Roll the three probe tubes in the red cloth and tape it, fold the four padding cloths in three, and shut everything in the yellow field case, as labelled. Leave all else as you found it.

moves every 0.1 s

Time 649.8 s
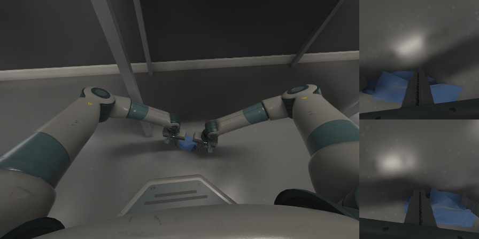C555 R528710339483599503404483520002e605588330 L494712348505600499403505524002e427589329 E494554

R500460499499499496500 L498457493498496495500
R499460499499498497500 L498458492498496496500
R498460499500496498500 L498458493499496497500
R498460499500495499500 L498458492499495498500
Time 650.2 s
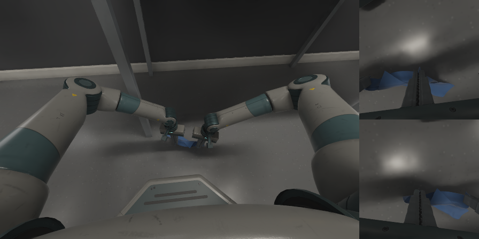C555 R528698338487599502403487519002e606580332 L494699346511599498403511520002e419581331 E494554

R498459499500495500500 L497458492500495499500
R498459498500495500500e504471505 L496458491500494500500
R497459497500495500500 L496458491500494500500
R497460497500494500500 L497458491500494500500
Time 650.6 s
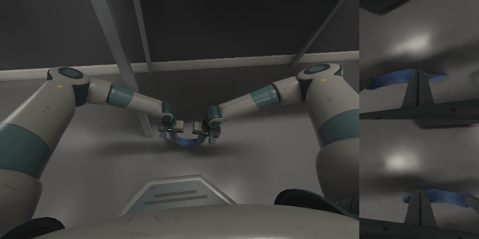C555 R527684338487599502402487513002e607572334 L493685343512599499402512513002e414573332 E494554

R498460498499494500500 L496459491499495500500
R498460498499495500500 L497459490499495500500e490471502
R498459497499495500500 L497459490499495500500
R497459497500494500500 L497459490500494500500
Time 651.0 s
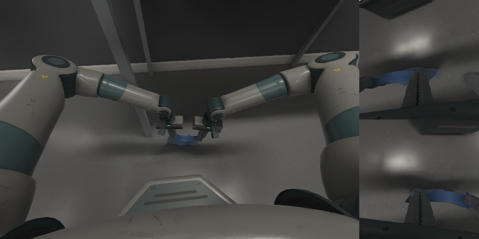C555 R527672337487599501401487508002e609563334 L492672340512599499401512508002e410563333 E494554

R497459497500494500500 L497459490500494500500
R497460497500494500500e499469502 L497458490500494500500
R497460498500494499500e501469502 L497459490500494500500
R497460497500494499500 L497458490500494500500
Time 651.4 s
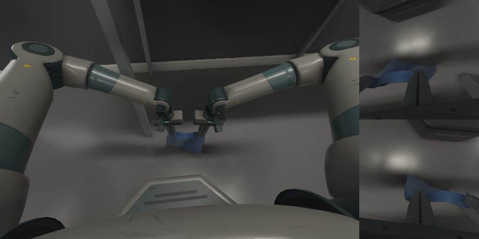C555 R526661337487599500401487502002e610554335 L491661338512599500401512502002e407555332 E494554

R497460497500494499500 L497459490500494500500
R497460497500494500500 L497459489499494500500
R498462498500494500500 L497462490499494500500
R498466498500494500500 L497466491499495500500
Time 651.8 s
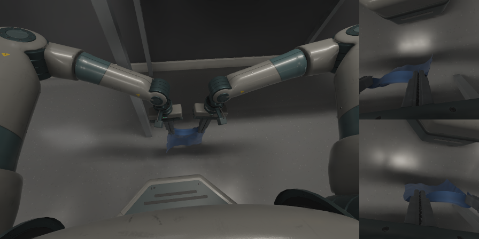C555 R525648336487599500401487496002e611545334 L490648334512599501401512496002e404547331 E494554

R498474498 L498474493500496500500e495481497
R499481499500497500500e499486499 L499481495500497500500
R499489498 L500489496
hold
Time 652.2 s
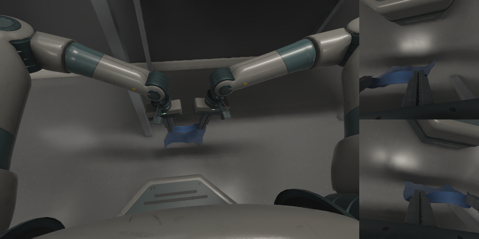C555 R524640336487599499401487491002e611540333 L489640332512599501401512491002e403541331 E494554

hold
hold
R500499500 L500499500
hold
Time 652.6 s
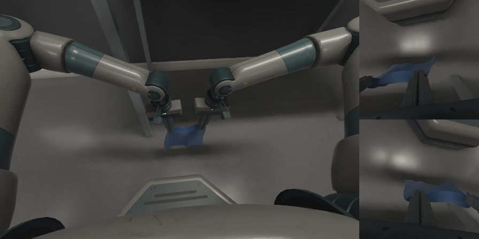C555 R524640336487599499401487491002e611540334 L490640332512599501401512491002e403541331 E494554

hold
hold
hold
hold
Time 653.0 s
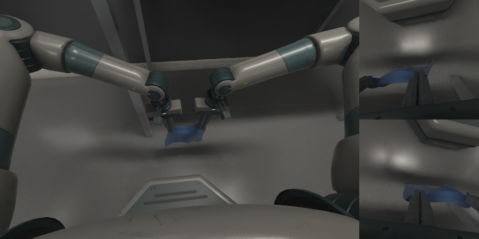C555 R524640336487599499401487491002e611540334 L490640332512599501401512491002e403541331 E494554

hold
hold
hold
hold
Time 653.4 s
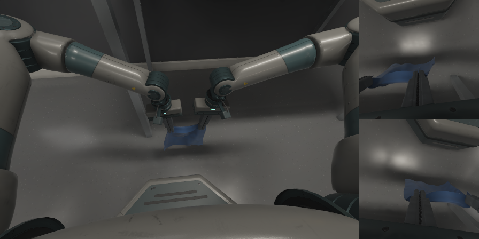C555 R524640336487599499401487491002e611540334 L490640332512599501401512491002e403541331 E494554

R500498499 L500498499
R500495499e500497500 L500495499e499499500
R500491500e499493500 L500491500e499495500
R500487500e499488501 L500487500e499490500
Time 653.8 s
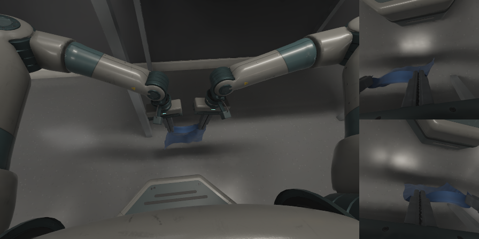C555 R524639336487599499401487491002e611540333 L490640332512599501401512491002e403541331 E494554

R500483500e499484501 L500483500e499484500
R500478499e499480501 L500478500e499480500
R500474499e499476500 L499474499e500475500
R500469499e500473500 L500470499e499472499
